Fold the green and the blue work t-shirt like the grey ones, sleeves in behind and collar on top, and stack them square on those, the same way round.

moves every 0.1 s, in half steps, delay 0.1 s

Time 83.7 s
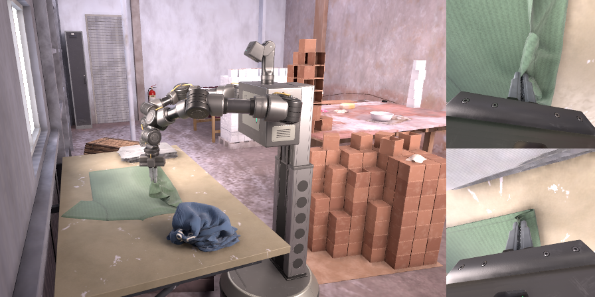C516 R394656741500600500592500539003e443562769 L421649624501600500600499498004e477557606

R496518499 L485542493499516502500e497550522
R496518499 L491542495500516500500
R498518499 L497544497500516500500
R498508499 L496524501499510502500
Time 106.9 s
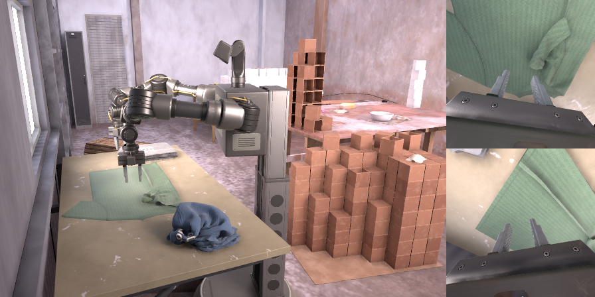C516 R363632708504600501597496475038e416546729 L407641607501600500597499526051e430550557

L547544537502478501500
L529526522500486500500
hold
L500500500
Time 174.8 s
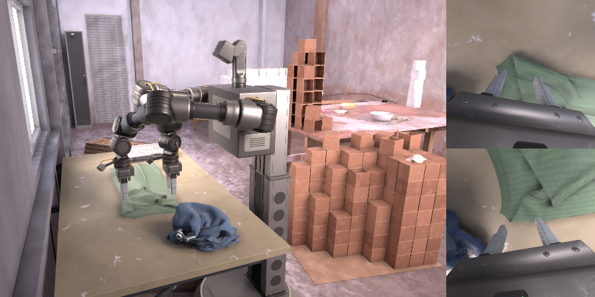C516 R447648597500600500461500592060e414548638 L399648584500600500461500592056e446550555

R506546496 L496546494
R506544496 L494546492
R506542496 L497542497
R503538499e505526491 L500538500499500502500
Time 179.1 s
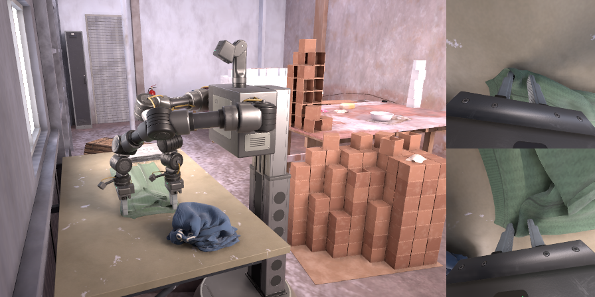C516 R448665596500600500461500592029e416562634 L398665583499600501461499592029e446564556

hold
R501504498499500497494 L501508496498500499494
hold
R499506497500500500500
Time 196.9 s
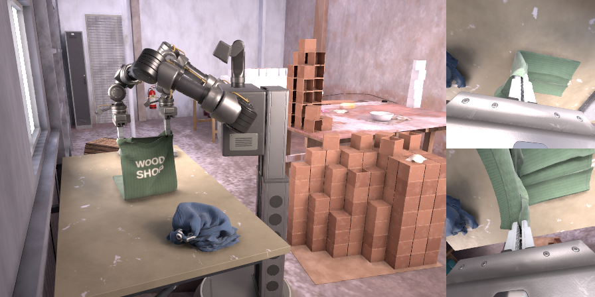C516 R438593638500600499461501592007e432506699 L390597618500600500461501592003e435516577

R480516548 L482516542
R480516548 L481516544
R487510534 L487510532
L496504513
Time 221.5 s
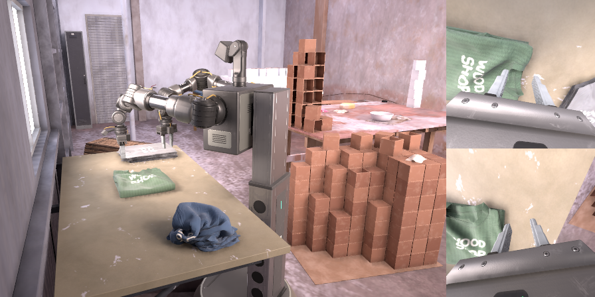C516 R423633725500600502576499565039e472541752 L368638692500600501464499593050e402551643

R489502490497536501505 L488500479498496499505
R490502491497536501500 L489500482498496499500
R491502489497538501500 L487500481498496499500
R490506486500536500500e489500482 L492500487
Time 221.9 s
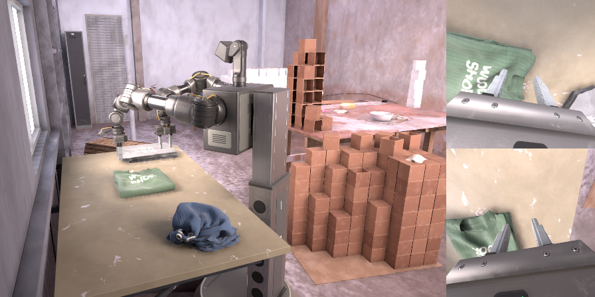C516 R421634722500600500591500541044e471544751 L365638688500600500461500592055e401551640

R490506484500536500500e487496477 L498504493
R490506484500538500503e490502484 L499506496
R492508485500538500500 L499504497
R490508486500536500500 L500504500
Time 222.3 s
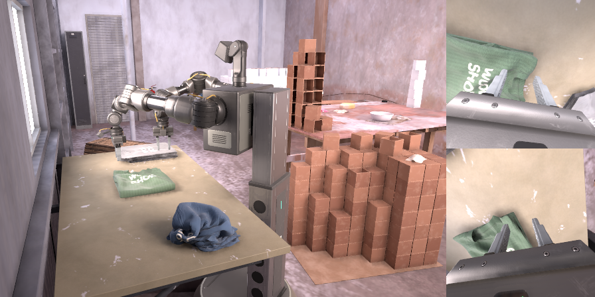C516 R419636719500600500599500513047e469545747 L364639687500600500461500592055e400552639

R490508486500536500500 L501506498
R490510484500538500500e489506482 L499506497
R490508484500538500500e491500482 L499504497
R490506484500536500503e492504485 L501504498
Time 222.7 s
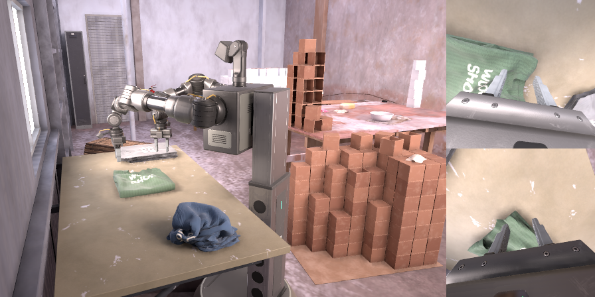C516 R416637716500600500599500485047e466546744 L364640687500600500461500592055e400552639

R492508485500536500500 L501506498498500499500
R492508487500538500500 L501506498
R490508486500538500500 L499504497
R490508484500536500500e493500483 L499504497
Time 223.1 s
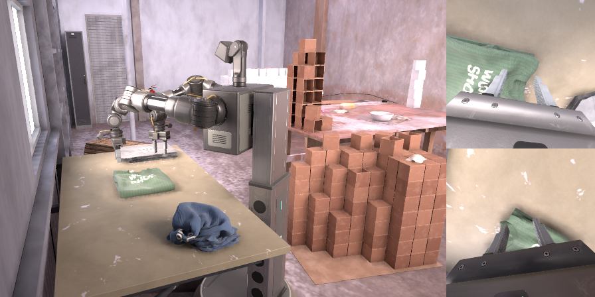C516 R414639713500600500590500457050e465550741 L364641686500600499461501592055e401553640

R491508482500536500500e492498480 L499504496
R492506487502536501500e492508485 L499504496
R492508485500538500503e492512485 L499504497
R490508486500538500500e494514487 L500506500
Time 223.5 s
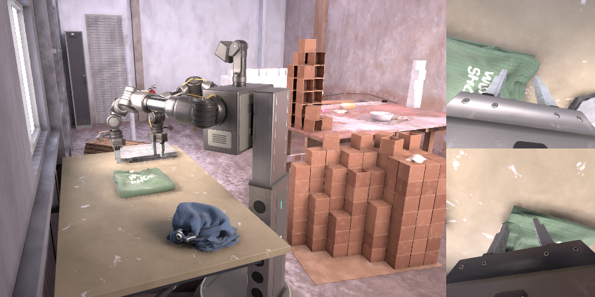C516 R412641709500600500575500434050e463551736 L364642685500600499461501592055e400554639

R490508486500536500500e494514487 L500504500
R490508484500536500500e493506483 L501504498
R490508484500536500500e492502479 L499504496
R490508486502538501500e493508483 L499504497498500499500
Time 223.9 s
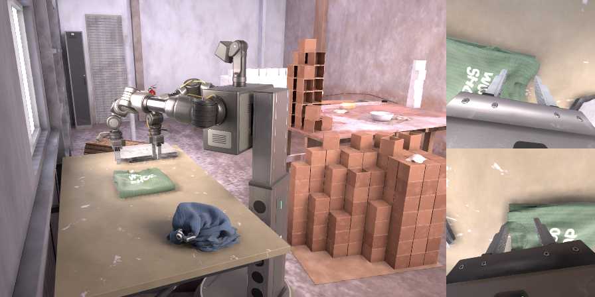C516 R410643706500600500554500416053e461552732 L364643685500600499461501592055e400554639

R492508485500536500500e494510485 L499504497
R496504492500520500500e497508495 L500504500
R498500499500506500500
R500500500
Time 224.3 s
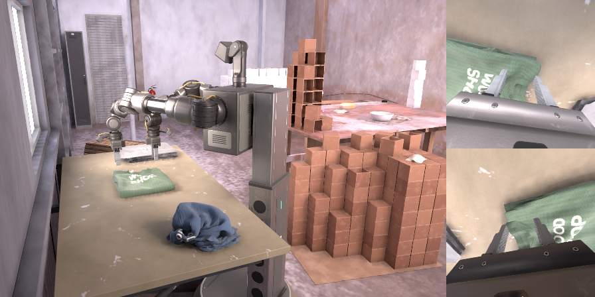C516 R409644704500600500538500408053e460554730 L363644685501600498461502592055e400555640

hold
hold
hold
R500512500 L500512500
R498524499 L501526498
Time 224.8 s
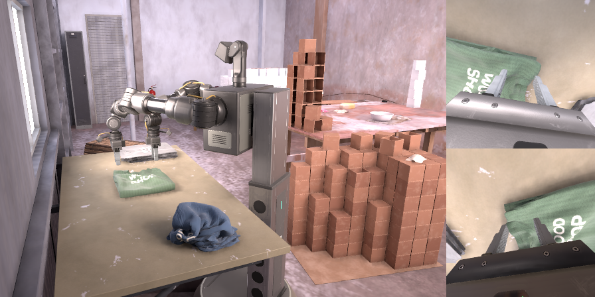C516 R409644704500600500539500408053e460555730 L363644685501600498461502592055e400556640

R498530499 L501532498
R498530499 L499530497
R498530499 L501530498
R498530499499500502500 L501530496
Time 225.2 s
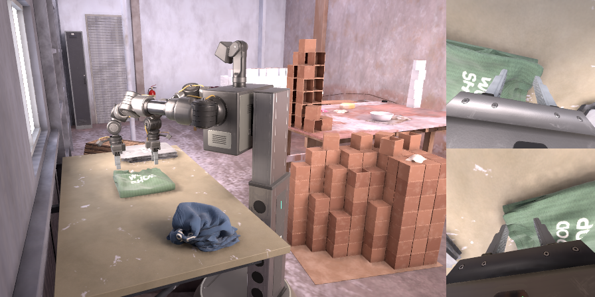C516 R409651704500600500539500408053e460560729 L363651684501600498461502592055e401561640

R498534499 L501532498502500501500
R500540500 L500536500
R500540500 L500540500
R500538500 L500536500
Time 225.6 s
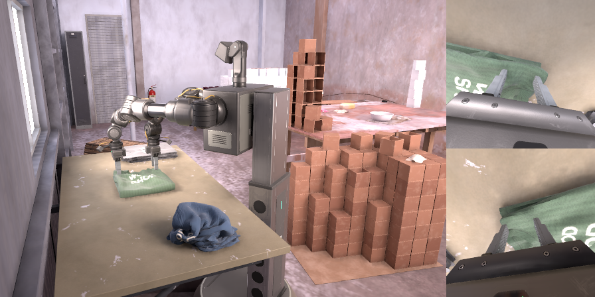C516 R408659704500600500539500408053e459566728 L363658684501600499461501592055e401566641

R500522500 L500522500
L500506500
hold
R500500500
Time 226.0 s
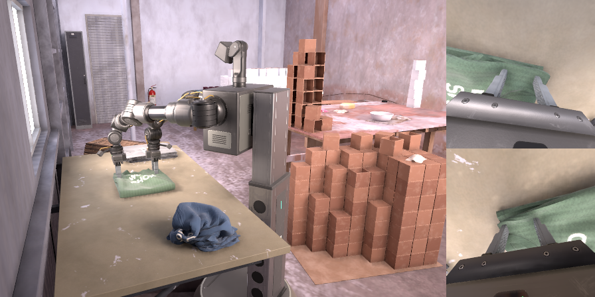C516 R408663704500600500539500408053e459568727 L363662684501600499461501592055e402569642

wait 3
L500500500
hold
L500502500
hold
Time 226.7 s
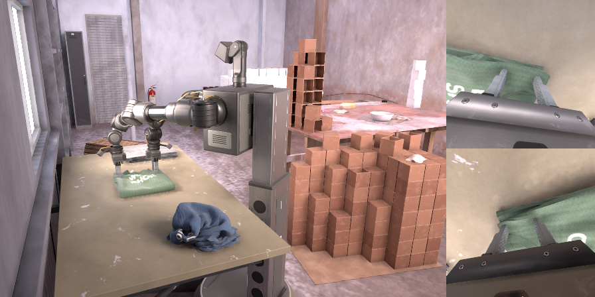C516 R408663704500600500539500408053e459568727 L363662684501600499461501592055e402569642

hold
hold
R500504500 L500504500
R500508500 L500506500
R500508500 L500508500
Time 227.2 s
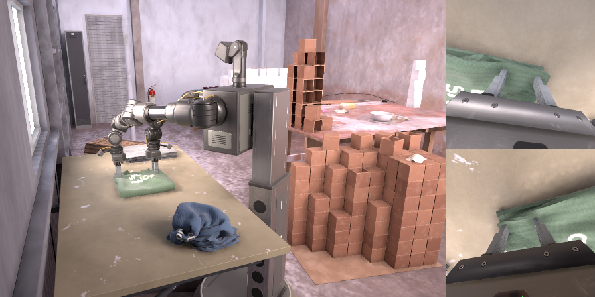C516 R408663704500600500539500408053e459569727 L363663684501600499461501592055e402569642

R500506500
R500506500 L500504500
R500506500 L500506500
hold
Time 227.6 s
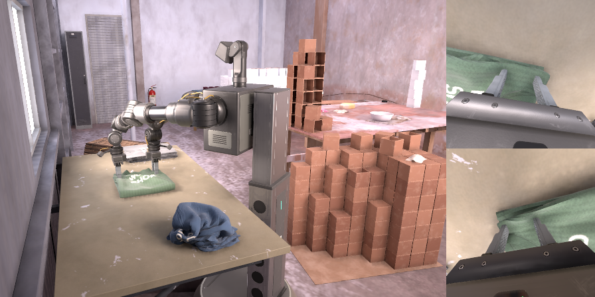C516 R408664704499600500539500408053e459569727 L363663684500600499461501592055e402570642

R500506500 L500506500
R500508500 L500508500
hold
hold
L498508499
hold
R500508500 L500508500
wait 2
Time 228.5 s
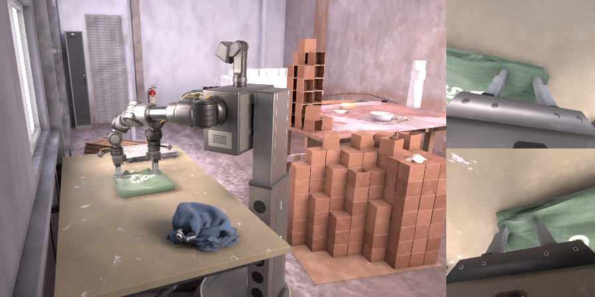C516 R408664704499600500539500408054e459569726 L363664684500600499461501592055e402570642

hold
L500510500497500497500
R500508500500500500496 L500510500495500496494
R501508498 L501508498494500498500
R501508498500500500490 L501510498496502499492
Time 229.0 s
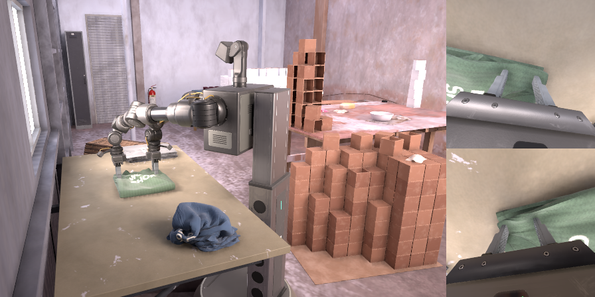C516 R408664704499600500539501408050e459569727 L363664684502600496461504592050e405572646

R501508498 L501510496
R501508498499500497494 L502510494500500500494
R501508496
R501508496500500500494 L499508496499500497494
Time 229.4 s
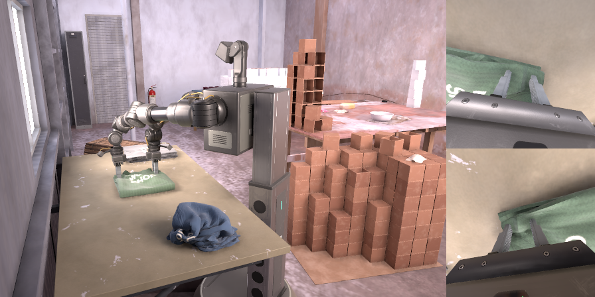C516 R409664703500600500538500408038e459570726 L363664684501600497461504592039e404571645

L502510494
R500510500500500500494 L502510494498500499494
R501510498
R501508496499500497494 L501510496500500500494
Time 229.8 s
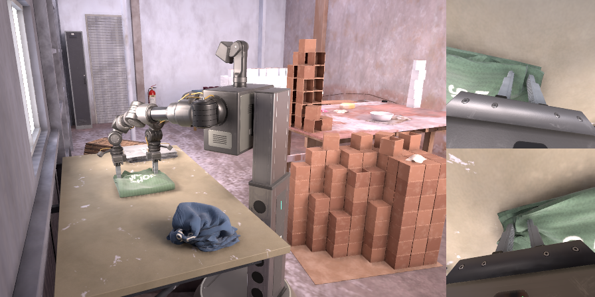C516 R409664703499600501539501408028e459570726 L364664683501600496462504592028e404571645

L501510496
R501510498500500500493 L501510496499500497493
L501510496
R503508499500500500494 L501510496498500499493
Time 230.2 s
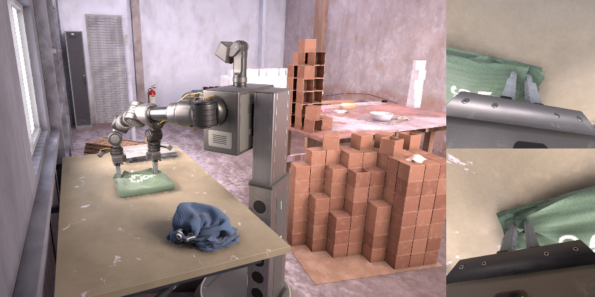C516 R409664702499600500539501408017e459570726 L364664683502600496462504592017e403571644

R501508496 L502510494
R501510496499500497495 L502510494501500498495
hold
hold
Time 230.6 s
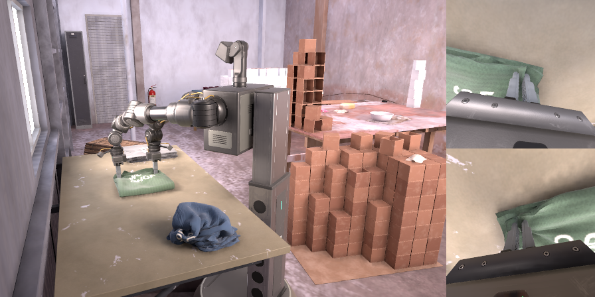C516 R409664702499600500539501408008e459570726 L364664682502600497461504592009e402570643

R503508497 L501510496498500499500
L502510494
R501510496
hold
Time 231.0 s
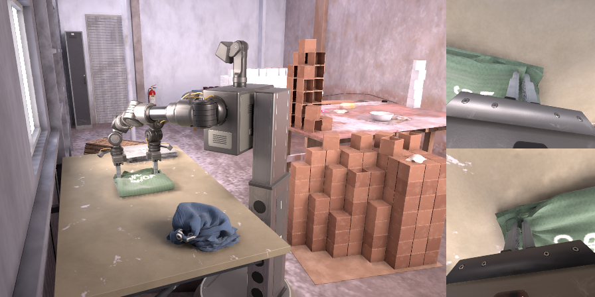C516 R409664702499600500539501408008e459570726 L364664682502600496461504592009e402570642

R503510497 L502508494
hold
L499510496
R503508497
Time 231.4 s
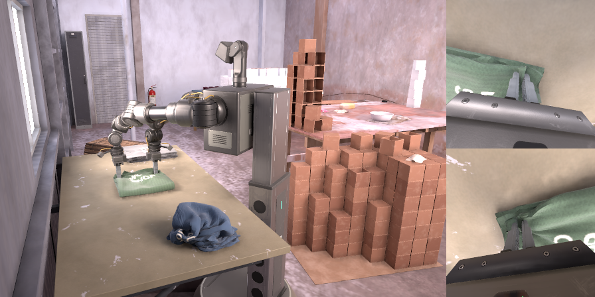C516 R409664702499600500539501408008e459570726 L364664682502600496461504592009e402570642

hold
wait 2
R501510498500500500506 L501508496498500499505
R500508500 L499508497
R499506504499500497506 L497506501500500500510
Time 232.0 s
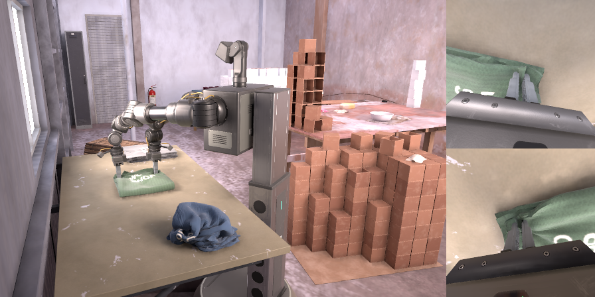C516 R409664701499600501539501408014e459570726 L364664682502600496461504592010e402570642

R498506506 L499506504
R498504506500500500506 L498506506500500500506
R497504508500500500500 L498506506
R497506508500500500505 L496506505498500499506
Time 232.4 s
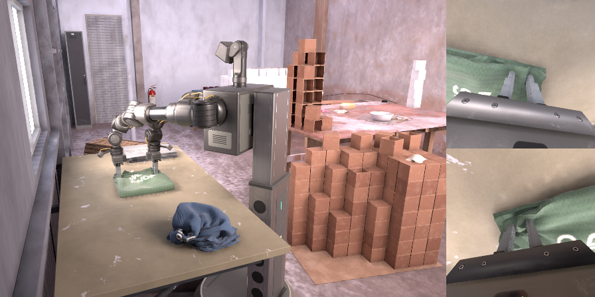C516 R409664702499600500539500408025e459570726 L364664683502600496461504592024e403571643

R497506508 L496506505
R497504508501500498506 L498504506500500500506
R497504508 L497506508
R498506506500500500506 L497506508501500498505
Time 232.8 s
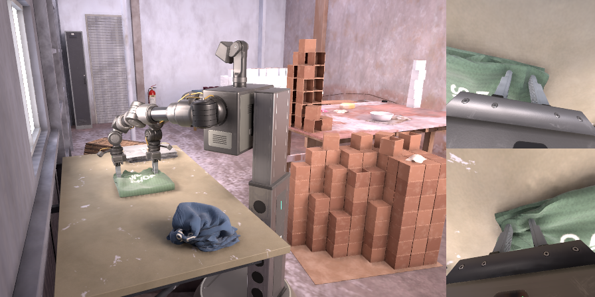C516 R408664703500600500539500408035e459570726 L363664684502600496461504592036e405572646

R499506508 L498504506
R499504508500500500505 L498506506500500500506
R497504508 L496506507
R496506507500500500506 L496504505500502500506
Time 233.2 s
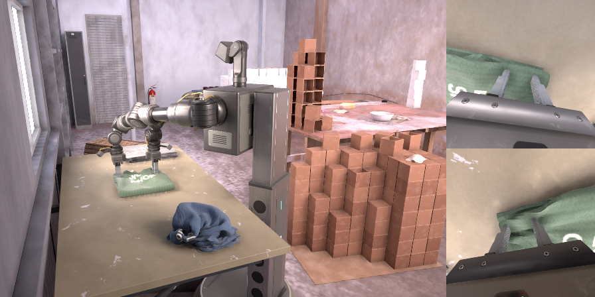C516 R408664705500600500539500408046e459570727 L363664685502600496461504592046e407573649

R497504508 L498504506
R497504508 L497506508
hold
R499504504 L499504504
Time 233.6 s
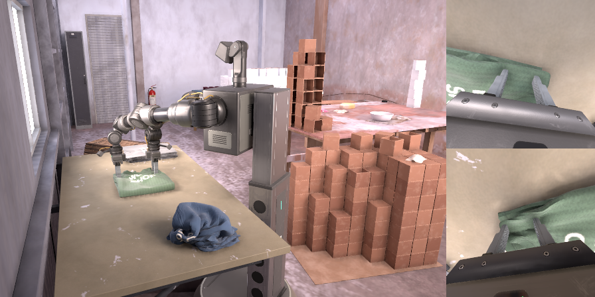C516 R407664706499600500539500408052e460570727 L362664686502600496462504592052e409575650

hold
hold
R499492504 L501492503
R499478504 L501480504502500501500
